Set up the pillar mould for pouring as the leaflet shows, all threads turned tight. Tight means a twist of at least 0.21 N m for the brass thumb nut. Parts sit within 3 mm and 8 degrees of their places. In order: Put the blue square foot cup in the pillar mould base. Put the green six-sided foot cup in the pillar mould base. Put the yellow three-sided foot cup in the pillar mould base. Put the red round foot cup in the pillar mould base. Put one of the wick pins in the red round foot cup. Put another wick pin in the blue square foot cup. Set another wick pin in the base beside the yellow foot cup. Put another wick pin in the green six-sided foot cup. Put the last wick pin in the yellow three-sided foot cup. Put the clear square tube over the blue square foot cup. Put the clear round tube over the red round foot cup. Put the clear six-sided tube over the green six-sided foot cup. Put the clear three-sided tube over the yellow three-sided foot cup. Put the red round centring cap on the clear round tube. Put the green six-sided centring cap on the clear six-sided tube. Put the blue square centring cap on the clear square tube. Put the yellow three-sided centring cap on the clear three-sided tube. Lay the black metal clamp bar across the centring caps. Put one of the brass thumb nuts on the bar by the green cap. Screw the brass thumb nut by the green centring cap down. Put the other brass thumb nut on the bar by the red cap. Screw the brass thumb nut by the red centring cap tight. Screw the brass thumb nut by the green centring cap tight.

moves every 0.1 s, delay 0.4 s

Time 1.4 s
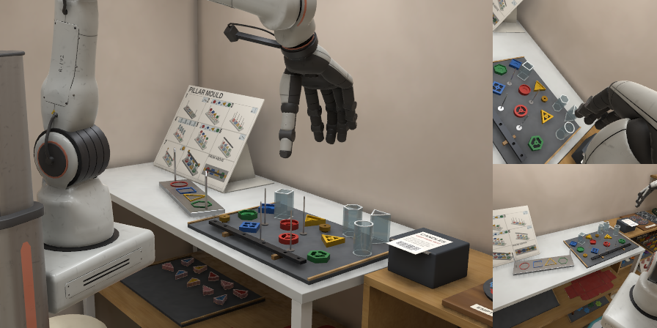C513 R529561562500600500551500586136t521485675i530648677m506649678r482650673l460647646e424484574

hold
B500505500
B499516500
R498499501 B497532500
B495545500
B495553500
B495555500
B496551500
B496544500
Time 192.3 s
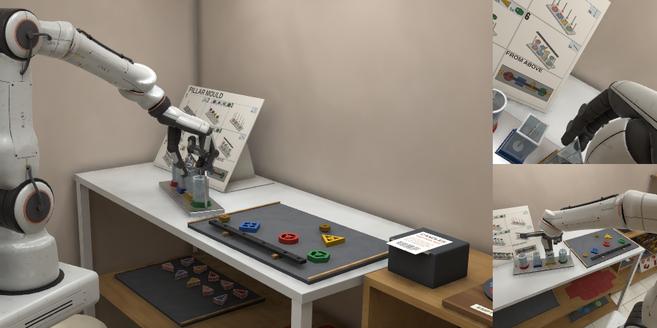C513 R465610698507600501593493535023t521542677i534585678m509588678r485561579l469560572e380514598

hold
R500501500
hold
R500500499
hold
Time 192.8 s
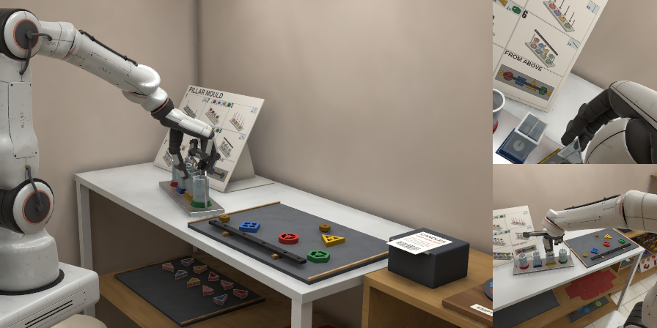C513 R465611698504600504594495535023t521542677i534585678m509588678r485561579l469560572e380514598

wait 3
Rt501509498i499495498m500497499
Rt500503500i500498500m500499500
Rt500499500i500501500m500501500
Rt500499500i500501500m500501500
Rt500498500i499502500m500502500
Rt500497500i500502500m500503500
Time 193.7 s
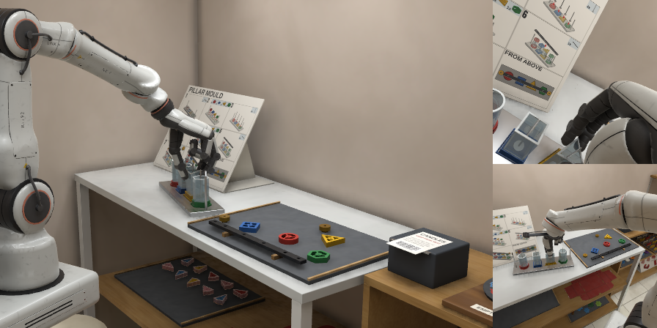C513 R465612698504600504594495535023t521542677i534585678m509588678r485561579l469560572e381514598

Rt500495500i500507500m500506500r500499502l500499502
Rt500491500i500514499m500513500
Rt500487500i499520499m500516500r500499507l501497507
Rt500485500i499518500m500516500r500499505l501497509
Rt500490499m500509500r500498509l501498507
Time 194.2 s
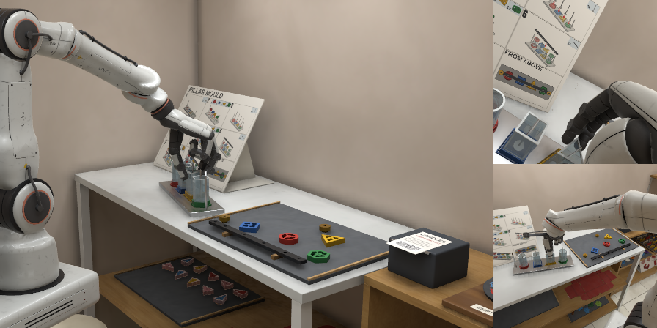C513 R465612698504600504594495535029t521540677i534588679m509591678r485561579l469560572e381514598

Ri500504500r500498507l500501504
Rr500499506l501500502
Rl501500502
Rr500500502
Rl501499501
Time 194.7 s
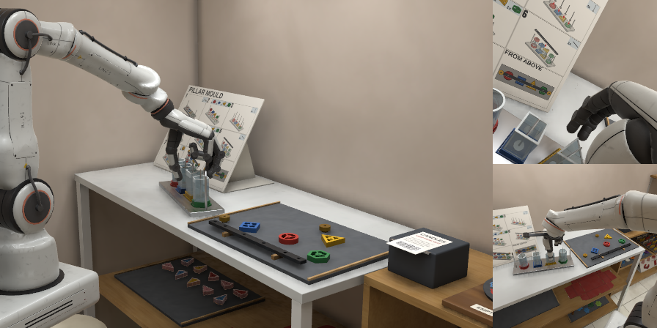C513 R465612698504600504594495535067t521523677i534611678m509611678r486558587l469556581e381514598

hold
R500498499
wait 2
R500499500
R500497500
R499493499
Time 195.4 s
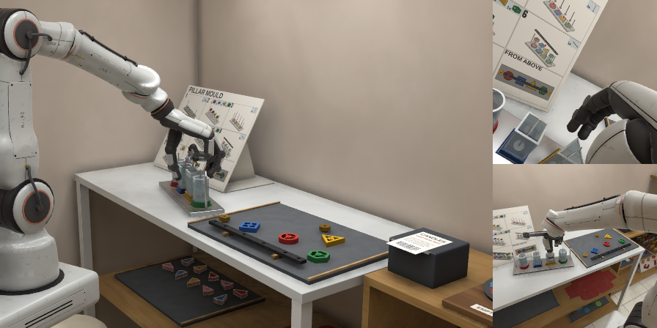C513 R465612698504600504594495535069t521521676i534612678m509612678r486557594l470556584e380514598

R499484499
R501475498
R508469489
R516467478500501500500
R524475468499502501500
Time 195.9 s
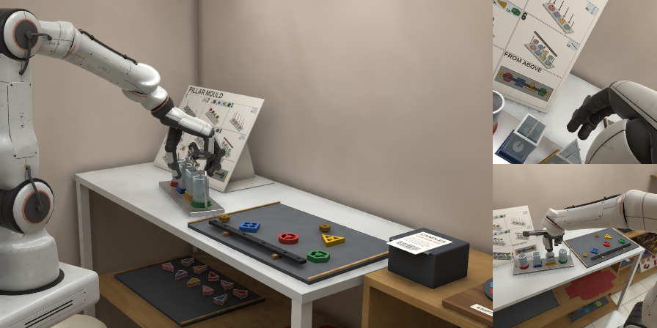C513 R465610698504600504594495535069t521521676i534612678m509612678r486557594l470556584e380514597

R529484461
R530494459499501501500
R532496457499502500500
R531499457499502500500
R531500458499502500500
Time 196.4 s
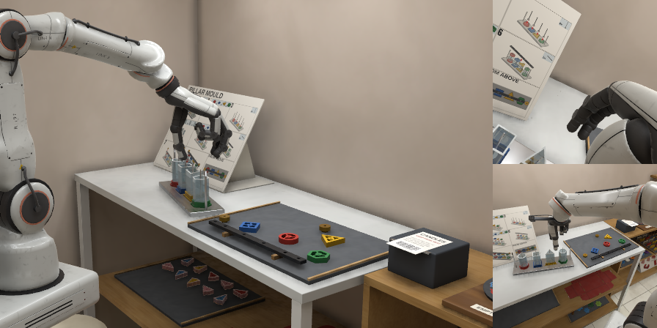C513 R471595689503600503594496534069t521521676i534612678m509612678r486557594l470555584e376514592

R531500457499502500500
R532500457499502500500
R531500458499502500500
R531500458498503500500
R531499458
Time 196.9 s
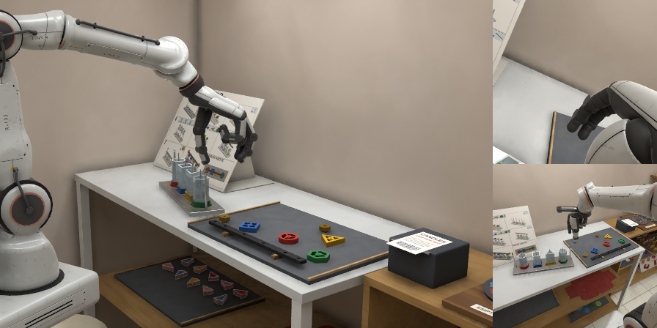C513 R486593669501600503595498532069t521521676i534612678m509612678r486557594l470555584e373515591

R530500459498502500500
R531502458
R530506460499502500500
R526511464499502499500
R524517466499502499500
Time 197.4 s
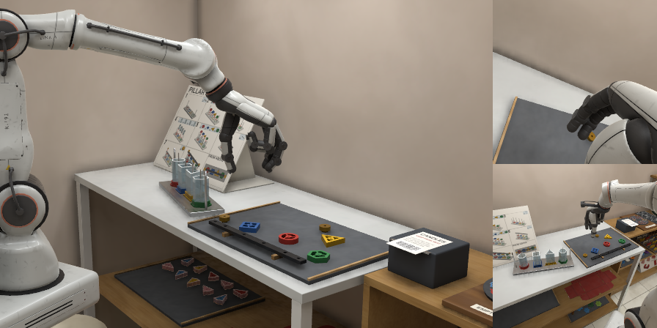C513 R505593643500600502596500529069t521521676i534612678m509612678r486557594l470555584e378514595

R519524473
R515529479499501500500
R510533486
R506534492499501499500
R502528497
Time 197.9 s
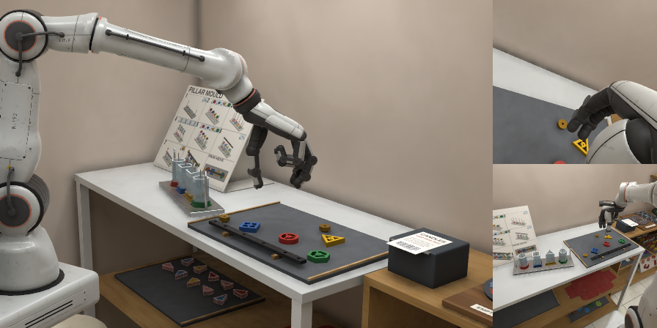C513 R520598622499600501597501526069t521521676i534612678m509612678r486557594l470555584e389515596

R499521499
R498511500
hold
hold
hold
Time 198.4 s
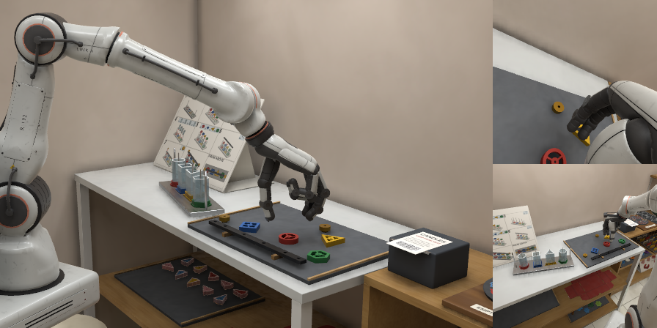C513 R526615615498600500597501525069t521521676i534612678m509612678r486557594l470555584e398517596

hold
R499499501
hold
R499499501
hold
hold
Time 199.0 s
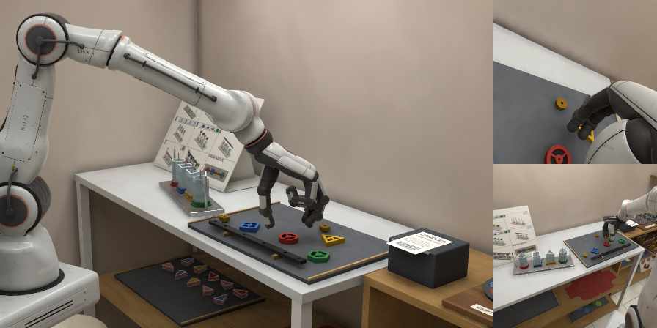C513 R525618615499600500597501525069t521521676i534612678m509612678r486557594l470555584e399517596

hold
R499510500t500505500i500495500m500495500
R499520500
R499522500i500495500m500495500
R500515500t500504500i500496500m500495500
R499508500i500496500m500495500
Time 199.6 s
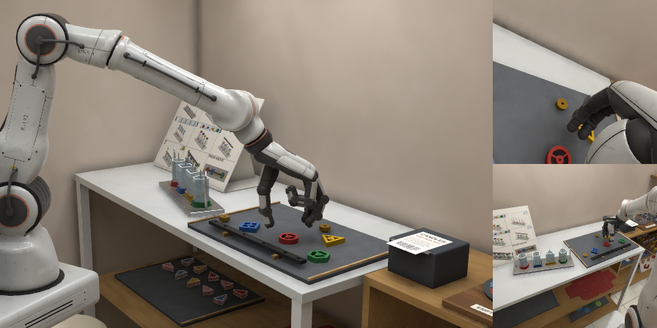C513 R525618615499600500597501525069t521521676i534612678m509612678r486557594l470555584e399517596

Rt500503500i500496500m500495500
Rt500503500i500496500m500495500
Rt500503500i500496500m500495500
Rt500504500i500496500m500495500
Rt500504500i500496500m500495500
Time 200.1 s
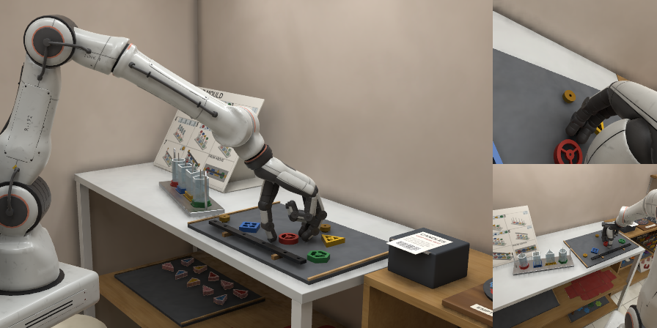C513 R525626616499600500597501525054t521528676i534604678m509603678r486557594l470555584e402518597

Rt500504500i500496500m500495500
Rt500504500i500495500m500495500
Rt500499500i500495500m500501500
Ri500495500m500501500
R499499500i500495500
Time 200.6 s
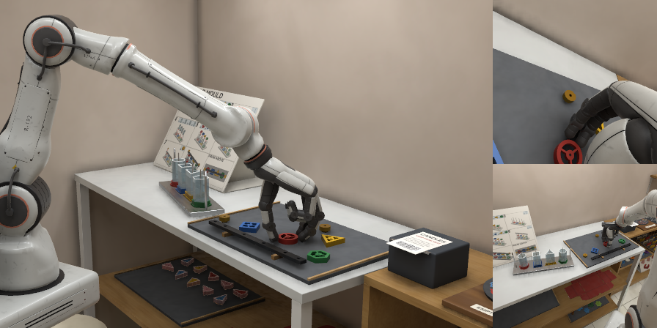C513 R525626616499600500597501525043t522533676i534599678m509596678r486557594l470555584e402518597

Rt500504500i499500500m500498500
R500496500t500509499i499499499m500496499r500501497l500500498
R500486500t500508499i499500499m500497499r500500496l501500496
R499475501t500505499i500498499m500497499r500500496
R497463504i500497500r500500496l501501496
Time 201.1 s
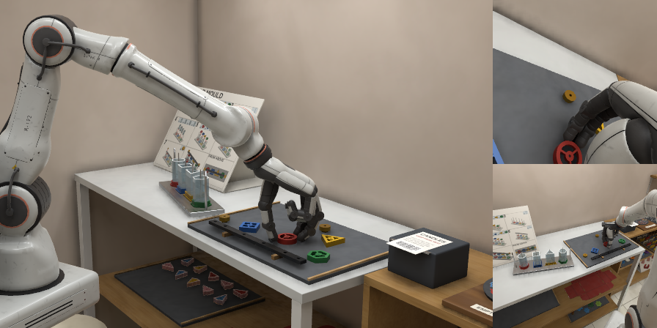C513 R525626616499600500597501525042t521531677i534593678m509596678r486557594l470555584e402518597

R495455507500501500500r500501496
R491453513t500506499l500501497
R487454520500502500500m500496499r500501497l500501498
R481462529500503501500r500501497l500501498
R477471535500503501500l500501498
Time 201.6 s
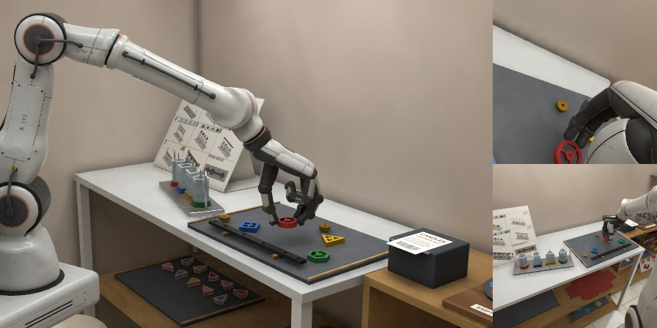C513 R525614617500600500597500525040t521533677i534594678m509595678r486557588l470556579e398516596

R474482540500503501500r499502498
R473490542500504500500
R472496543500504500500
R471499544500504501500
R472501542500504501500
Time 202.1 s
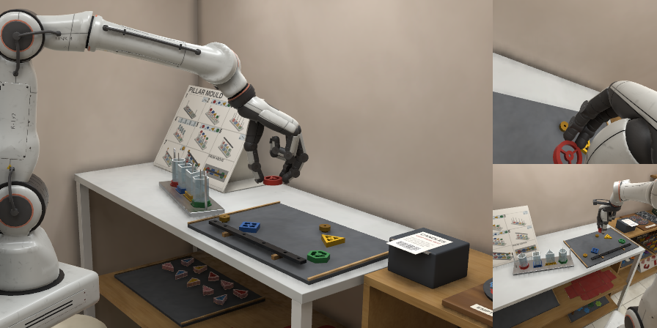C513 R517595628500600500598500520039t521533677i534594678m509594678r486558584l469558576e386515596

R472500543501504501500
R472499543501504501500
R472500543500503501500
R472500543500503501500
R472500543501504501500
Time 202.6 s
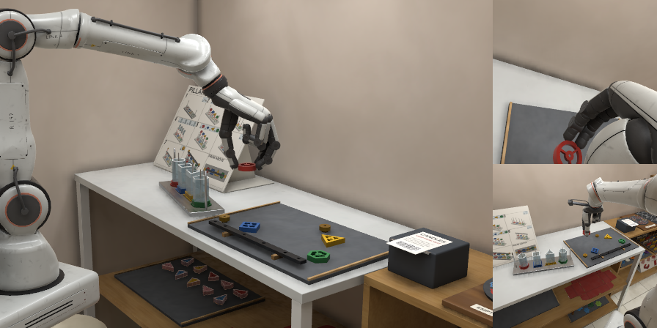C513 R502593652500600499599500511039t521533677i534594678m509594678r486560583l469558576e379514595

R472500543501504501500
R472501543501504501500
R472500544500504501500
R472500543500504501500
R472500543501504501500
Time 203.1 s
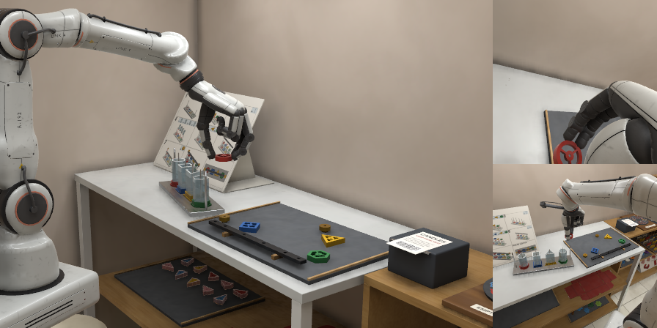C513 R485592678500600499600500502039t521533677i534594678m509594678r486560583l469558576e381514598

R473500541501503501500
R473500542500503501500
R473501541500504501500
R474503539501504501500
R475504537501503501500
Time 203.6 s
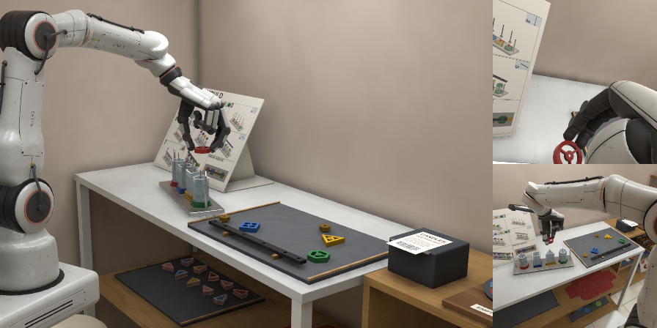C513 R470592702500600500600500494039t521533677i534594678m509594678r486560583l469558576e386516608

R478507534501503501500
R480511530
R487515519500501501500
R495515508
R499509501
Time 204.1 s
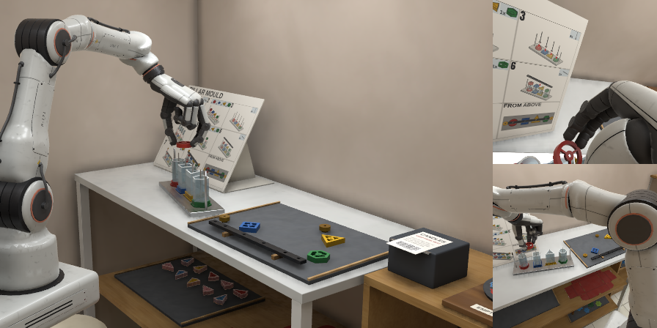C513 R456594724500600500599500486039t521533677i534594678m509594678r486560583l469558576e389520625

R500502498501500500500
hold
hold
hold
hold
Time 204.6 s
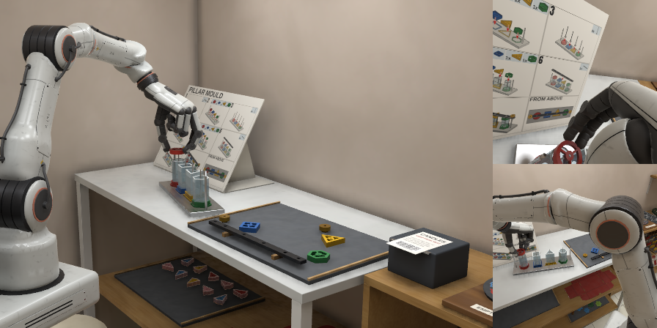C513 R451601732499600499599501484039t521533677i534594678m509594678r486560583l469558576e390524634

R501499498
hold
R501499498
hold
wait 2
R501500498501500500500
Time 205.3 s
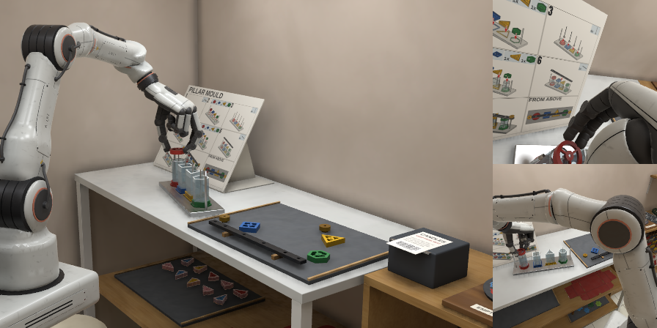C513 R452600731499600500599501484039t521533677i534594678m509594678r486560583l469558576e390524633

R502502498
R502504498
R501506499501500500500
R501507497503500501500
R501506496505500503500
R501504496
R501504498
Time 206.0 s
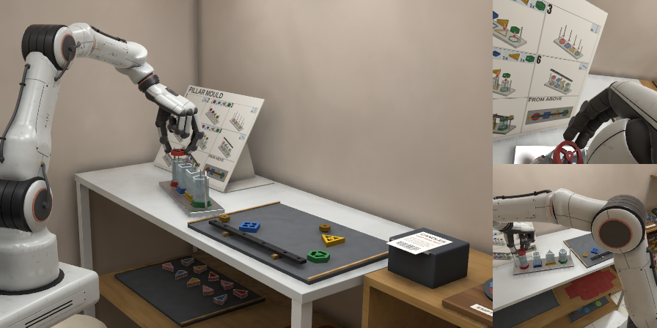C513 R452602731499600501599501484039t521533677i534594678m509594678r486560583l469558576e390524633

R500503500
R499501500
R499500501499500499500
R499500501498500498500
R499501501497500498500
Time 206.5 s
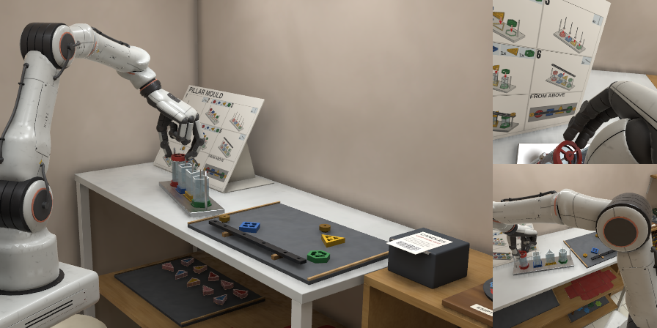C513 R453605731497600505599504485039t521533677i534594678m509594678r486560583l469558576e390523630

R499503499497500499500
R500503498
R500502499
R500500499
hold
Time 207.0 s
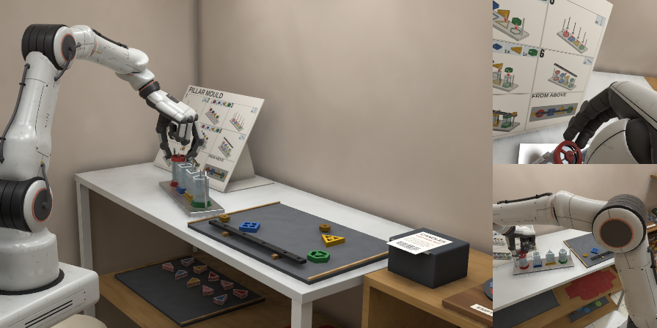C513 R452606731499600502599502484039t521533677i534594678m509594678r486560583l469558576e390524633

hold
R500499499t501503500i500498500m500499500
R500498499t500499500i500499500m500499500
Ri500501500m500501500
R500497499t500499500i500502500m500502500
R500496498t500499500i500503500m500503500
R500493498t500497500i500503500m500503500
R501484497t500492500i500511500m500510500r500499503l500499502
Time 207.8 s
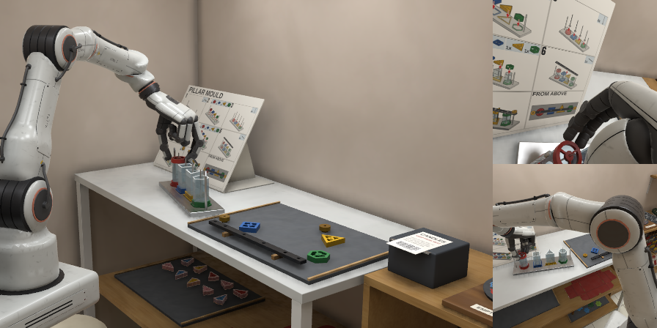C513 R452607731499600501599501484041t522532677i534594678m509594678r486560583l469558576e390524634

R503476494500501500500t500488500i500515500m500515500r500501505l500500504
R512477480500505500500t500491500r500501505l501498507
R521482465500509500500t500497500r500501504
R527488456500511500500r500500503l501498504
R528493454500512500500r500499502
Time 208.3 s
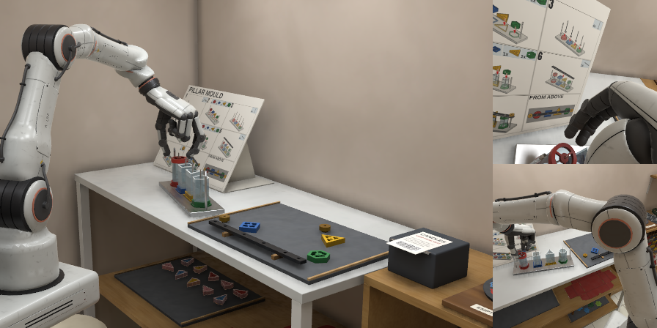C513 R453602731499600501599501484054t521526677i534602679m509602678r486559585l469558577e390524633

R529497453499512500500r500499502l501500502
R529499453499512500500
R528499454499512499500r500499502
R528500453499512499500
R528499453499512500500r500499501
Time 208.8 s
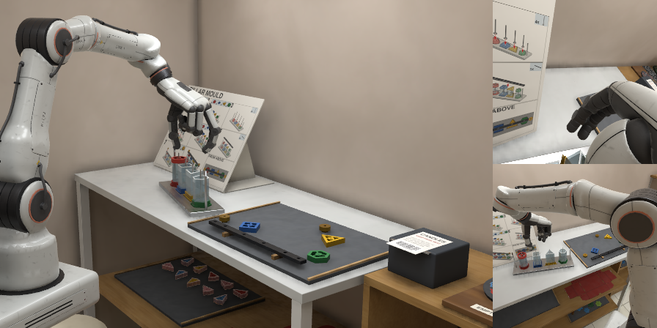C513 R465595711499600502594502467069t521521677i534611678m509612678r486559591l470555584e390520623

R528499454499512500500r500499501
R528500453498512499500
R527500455498512499500
R527500455499512500500
R529499453499512500500
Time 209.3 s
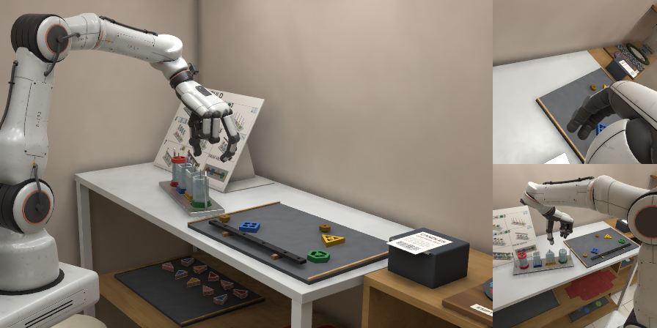C513 R480595686499600502585502447069t521521677i534611678m509612678r486558593l470556585e391517614

R527499455499511499500
R528500455499512499500
R527500455499512500500
R527500454499512500500
R527499455499511499500
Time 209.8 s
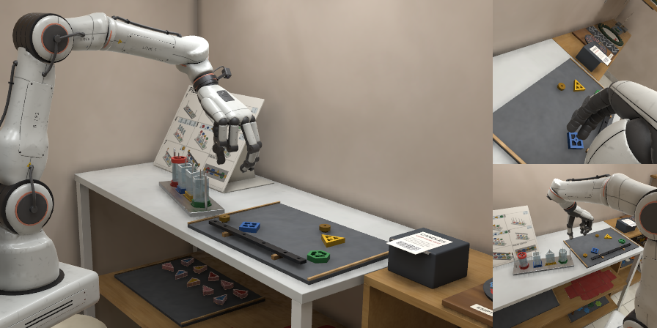C513 R495595661499600502571502429069t521521677i534611678m509612678r486557594l470556585e393517610

R528499455498511499500
R527500455498512499500
R528500455499512499500
R528499456499512499500
R528499454499512500500
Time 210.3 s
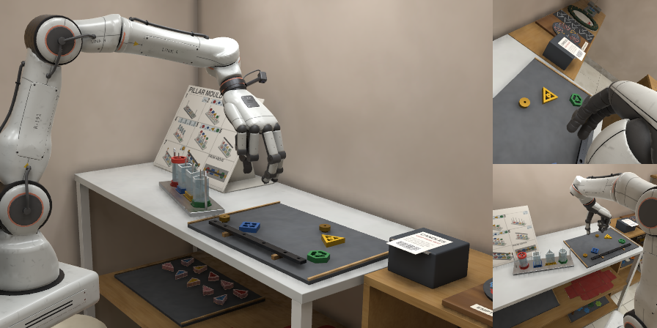C513 R510595636499600502554502416069t521521677i534611678m509612678r486557594l470556585e399518608

R527501455499511500500
R525503457499511499500
R524508460499511499500
R523513463499510499500
R519521468499508499500
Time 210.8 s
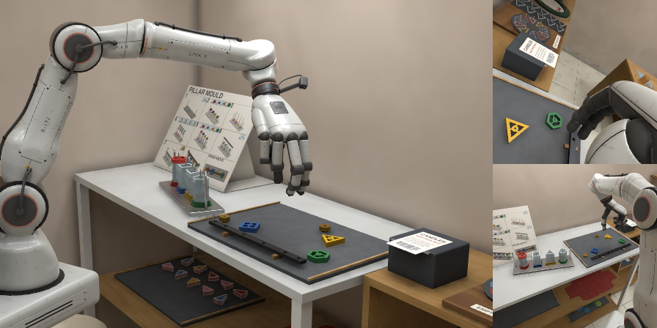C513 R525595611499600502533502406069t521521677i534611678m509612678r486557594l470556585e411521607

R515526474499506499500
R510531482499504499500
R506533489499503499500
R502528496
R500520499
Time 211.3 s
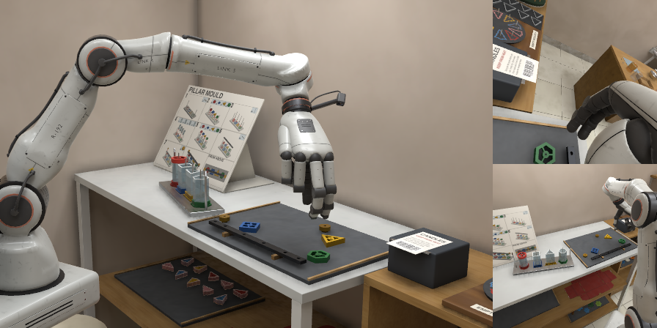C513 R537603591499600501516501401069t521521677i534611678m509612678r486557594l470556585e425528604

R498510500
hold
hold
R499499501
hold
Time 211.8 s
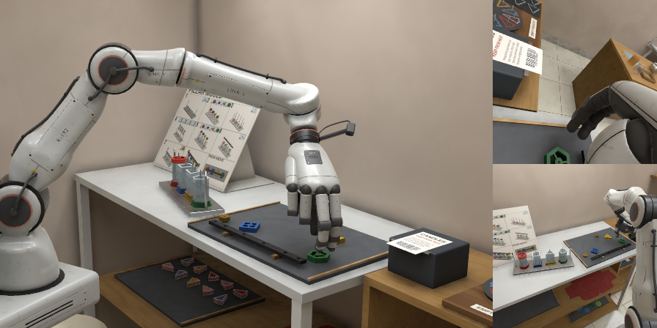C513 R540617587500600500512501401069t521521677i534611678m509612678r486557594l470556585e431532603

R499499500
R498499500
R498499501
R498499501
hold
hold
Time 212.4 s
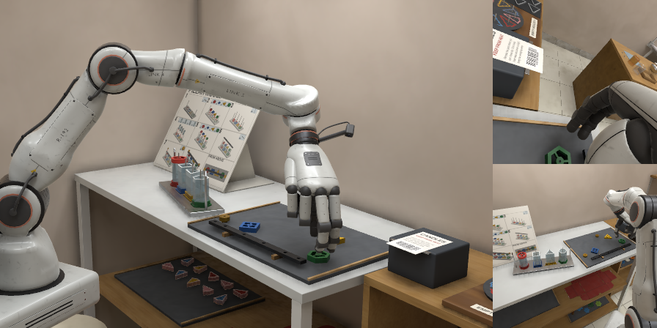C513 R540618587500600500512500401069t521521677i534611678m509612678r486557594l470556585e431532604

hold
R499509500t500505500i500494500m500494500
R499519500
R499521500t500505500i500494500m500494500
R499515500t500505500i500493500m500494500
R499507500i500493500m500494500
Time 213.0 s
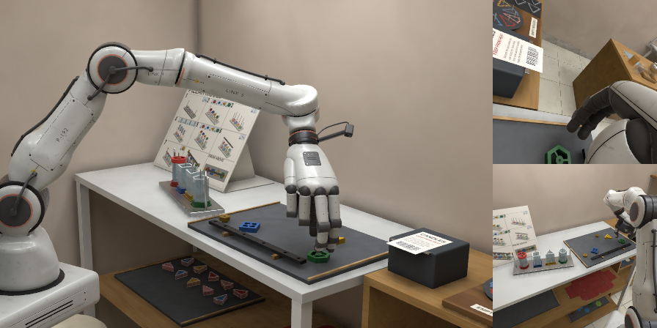C513 R540618587500600500512500401069t521521677i534611678m509612678r486557594l470556585e431532604

R499501500t500504500i500493500m500494500
Rt500505500i500493500m500494500
Rt500505500i500493500m500494500
Rt500505500i500493500m500494500
Rt500501499i500492499m500494499
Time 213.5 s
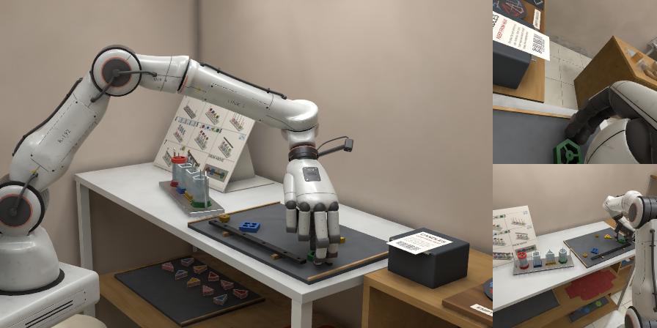C513 R540626587500600500512500401051t522529677i534601679m509601678r486557594l470556585e433533604

Rt500503499i499496499m500498499
Rt500508498i499496498m500498498r500500497l500500497
Ri499498499m500499499r500500496
Rt501509499r500500496l501500496
R499498500t501507499r500500496l501501496
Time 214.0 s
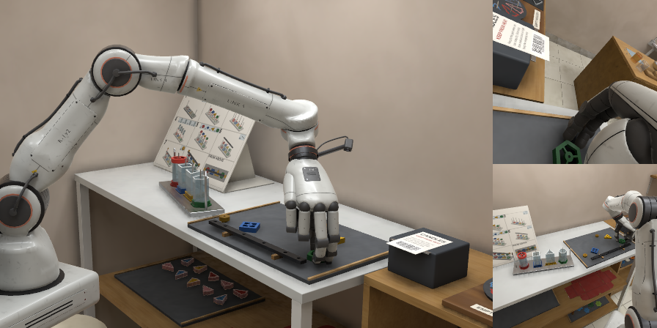C513 R540626587500600500512500401041t521531677i534593679m509594678r486557594l470556585e433533604

R499497500
R499495500i499496499r500501496l500501497
R499485500r500501496l500501497
R498473500
R496460503500498500500i500496499r499501497l500501498
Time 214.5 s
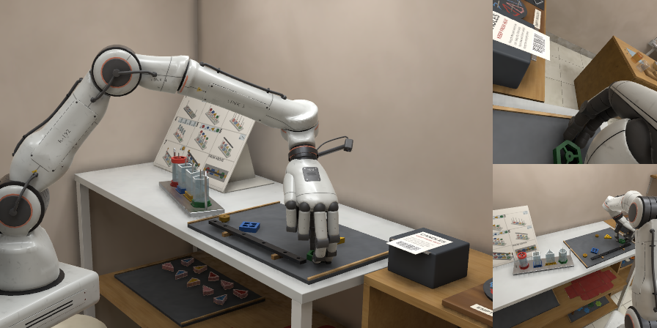C513 R540626587500600500512500401040t521533677i534594678m509595678r486557589l470556580e433533604

R494451507501496500500
R490449512500493500500
R485452518500490500500
R480463526500486500500
R475474532500483500500
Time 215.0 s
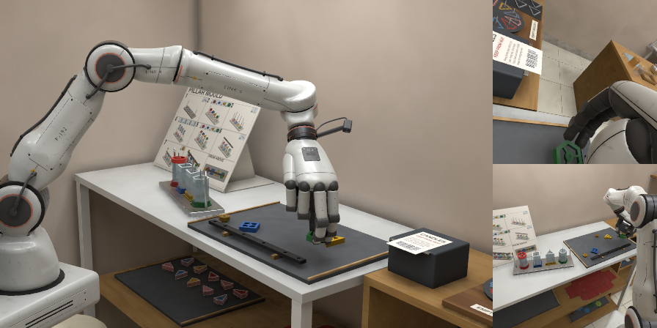C513 R539613588500600501514500401040t521533676i534594678m509595678r486558583l469558576e429531604

R474487533500482501500
R474494533500481501500
R474498534501481500500
R474499534501482500500
R474499534501481500500
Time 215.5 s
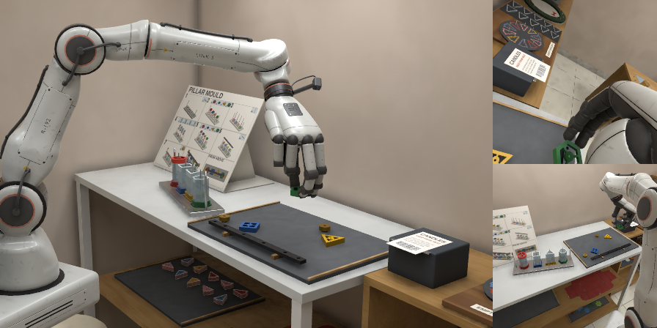C513 R529593601500600500538500408040t521533676i534594678m509595678r486559583l469558575e414522604

R475499533501481500500
R475499533501482500500
R474499533501482501500
R475499533501482501500
R475500533501481500500
